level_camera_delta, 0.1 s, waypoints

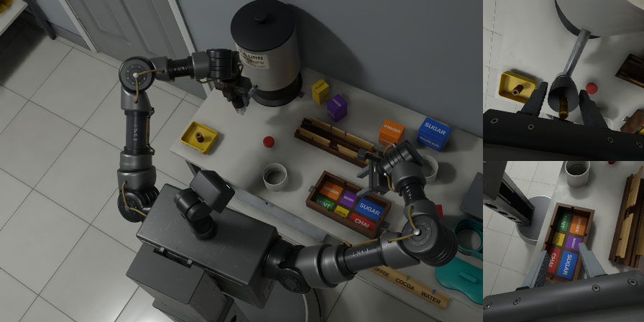R 79 1621 731, -53 85 5, 9 0 100, 50. L -293 1618 1066, 0 100 0, 92 0 -40, 53. Base. Camera 2540, -15 88 45, 99 17 0

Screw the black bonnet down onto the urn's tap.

R500500499500501499500 L500500501500501500480 B500500500
